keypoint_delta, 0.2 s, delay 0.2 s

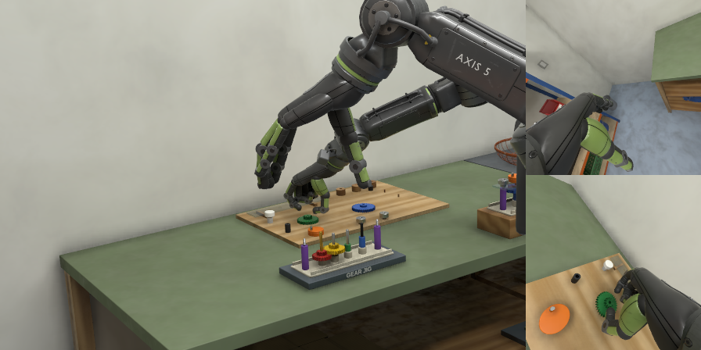R 68 637 1959, -4 100 2, -85 -5 53, 17, tips 17 24 107, 17 70 107, 6 43 74, -9 40 66, -21 39 59. L 49 293 1042, 0 100 0, 94 0 -34, 96, tips 15 12 123, 21 -106 124, 4 -106 125, -13 -107 122, -28 -104 102. Base. Camera 1517, -2 26 96, 100 6 0

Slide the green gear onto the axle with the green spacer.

R500513500497499503505500498t500500500m500500500l500500500 L500500500500500500500500500 B500500500
